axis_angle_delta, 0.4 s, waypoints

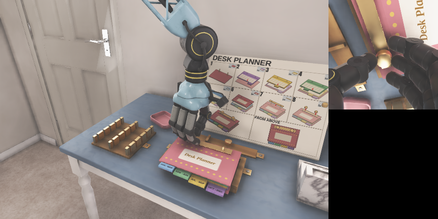R 772 -238 84, 1 0 -100, -99 17 -1, 19, tips 0 -21 175, 30 14 176, 0 22 179, -30 16 176. Base. Camera 293 -522 450, 68 57 -46, 63 -77 -2

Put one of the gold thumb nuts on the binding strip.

position: -0.1 0.2 -0.3; rotation: 0.02 0.02 1.00 9.3; gripper: 2.2; thumb: 0.0 -0.1 0.0; index: 0.0 0.2 0.0; middle: 0.0 0.2 0.0; ring: 0.0 0.2 0.0
base: 0.0 0.0 0.0
